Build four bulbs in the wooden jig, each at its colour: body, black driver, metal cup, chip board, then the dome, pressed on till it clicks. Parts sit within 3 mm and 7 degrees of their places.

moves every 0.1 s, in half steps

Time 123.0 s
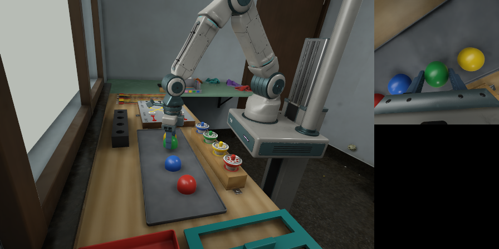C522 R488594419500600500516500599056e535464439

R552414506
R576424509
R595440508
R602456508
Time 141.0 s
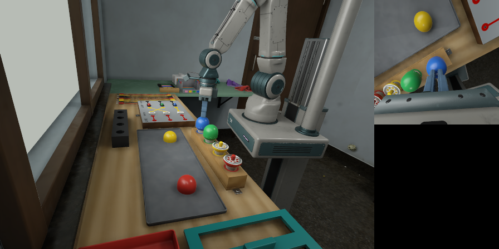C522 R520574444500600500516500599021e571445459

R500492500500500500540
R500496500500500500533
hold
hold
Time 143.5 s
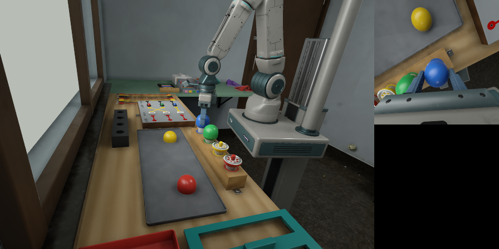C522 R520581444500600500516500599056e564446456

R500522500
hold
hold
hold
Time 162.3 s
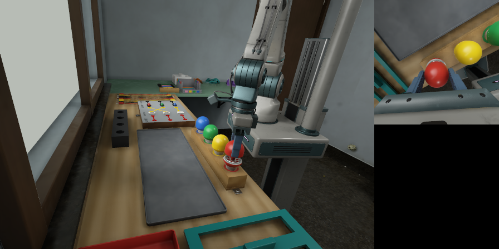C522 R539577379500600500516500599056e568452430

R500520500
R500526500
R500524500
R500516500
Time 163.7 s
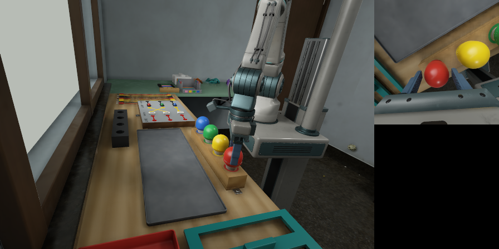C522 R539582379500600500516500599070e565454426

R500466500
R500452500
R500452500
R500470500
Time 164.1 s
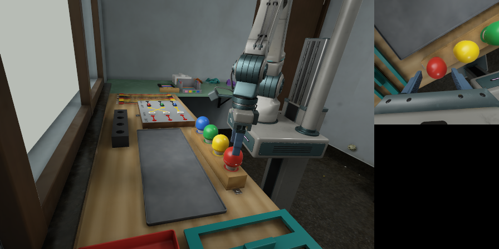C522 R539573379500600500516500599070e569451432

R500488500
hold
R500500500500500500460
R501500502500500500460
R500500500500500500460
hold
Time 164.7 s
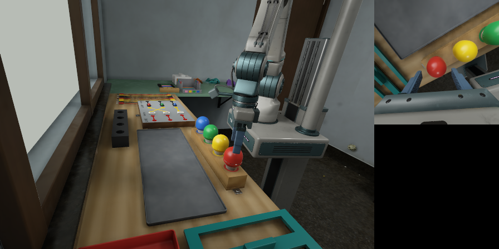C522 R540573379500600500516500599070e569451433

hold
R500500500500500500460
R500500500500500500470
hold
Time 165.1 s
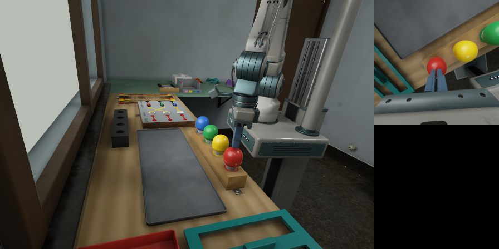C522 R540573379500600500516500599000e569451432

R501502502
R499508503
R498514501
R500518500
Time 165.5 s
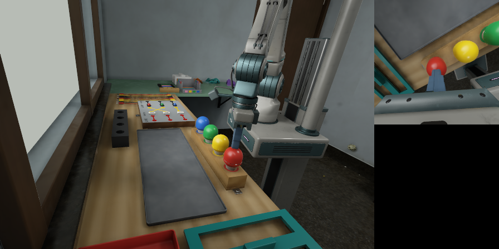C522 R539574379500600500516500599000e569451432

R500520500
R501526502
R501530502
R501530502
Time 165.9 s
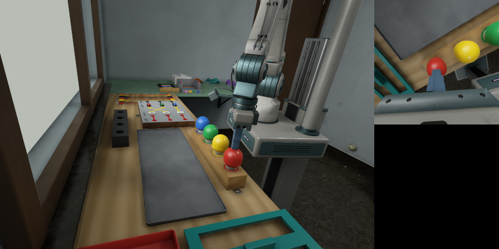C522 R539574379500600499516501599000e568451431

hold
hold
R501510502
R501494502502500499540
R500490500500500500540
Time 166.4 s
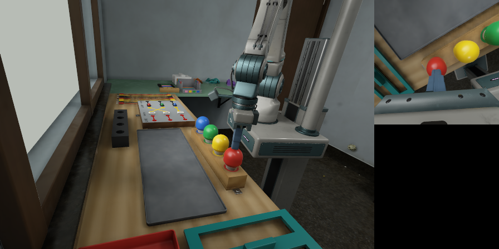C522 R539574379500600500516500599012e569451432

R501492502500500500540
R501496502500500500530
hold
hold
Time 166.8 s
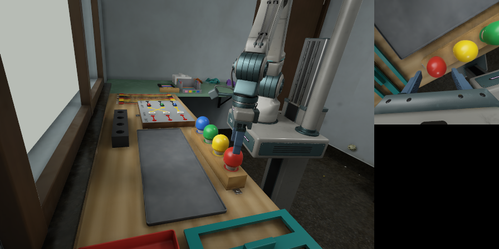C522 R540573379500600500516500599070e569451432

R498504501
R498526501
R500548500
R500550500
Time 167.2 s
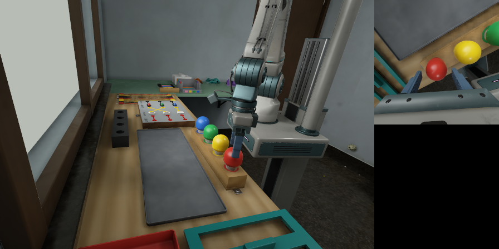C522 R539578379500600500516500599070e567453429

R500538500
R501520502
hold
hold
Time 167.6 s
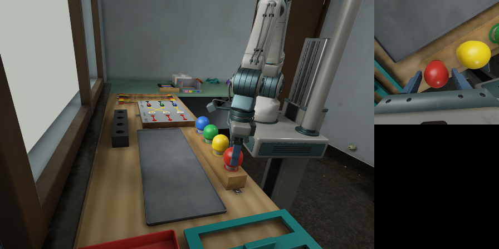C522 R540583379500600500516500599070e565455426

R500498500500500500485
hold
hold
hold
R500498500
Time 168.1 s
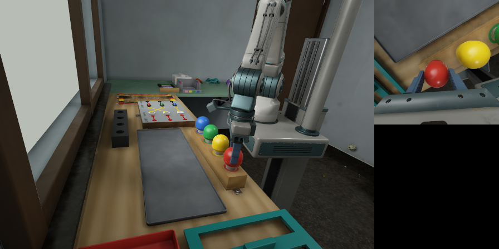C522 R540583379500600500516500599056e565455426

R500486500
R500476500
R500480500
R500492500
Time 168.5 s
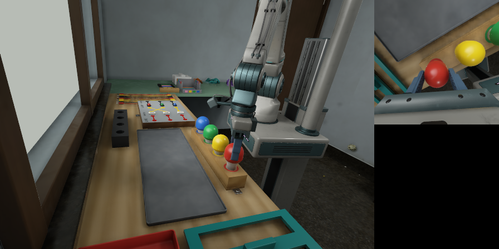C522 R540579379500600500516500599056e567453428

hold
hold
R500512500
R500526500500500500514
R500522500
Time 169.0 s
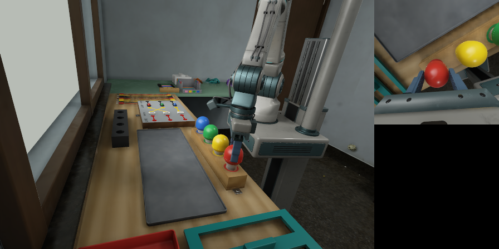C522 R539582379500600500516500599070e566454427

hold
hold
hold
hold
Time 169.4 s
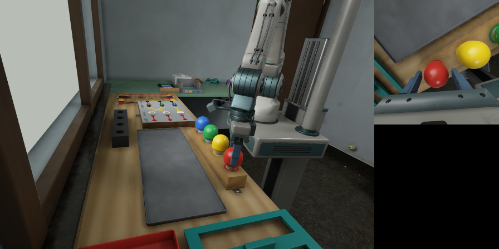C522 R539583379500600500516500599070e565455426

R500486500
R500472500
R500454500
R499442503
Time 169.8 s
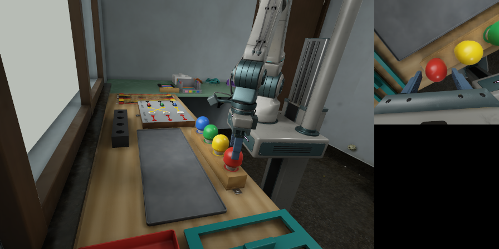C522 R539576379500600500516500599070e567453429

R494424516
R490412531
R488406542
R488410542500500500540
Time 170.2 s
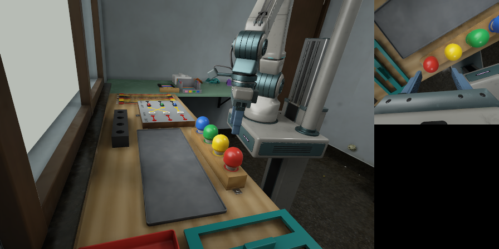C522 R538558386500600500516500599070e574447443

R489430537
R491454526
R495478513
hold
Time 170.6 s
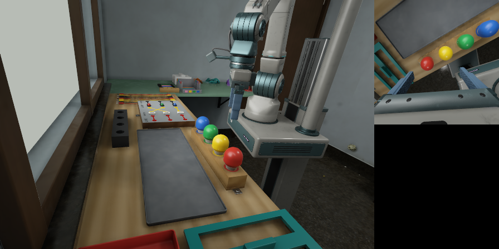C522 R536549390500600500516500599110e579444451

hold
hold
hold
hold
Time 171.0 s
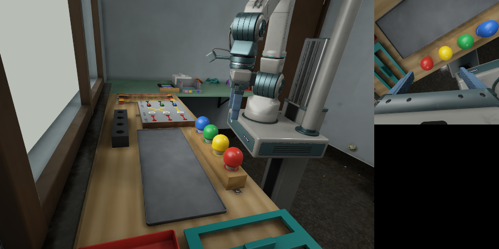C522 R536549390500600500516500599110e579444451

hold
hold
hold
hold
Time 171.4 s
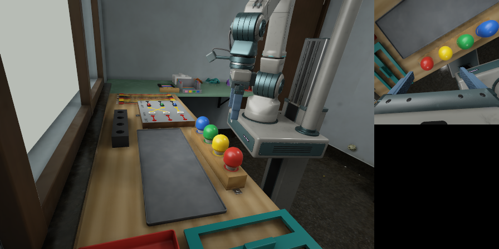C522 R536549390500600500516500599110e579444451

done
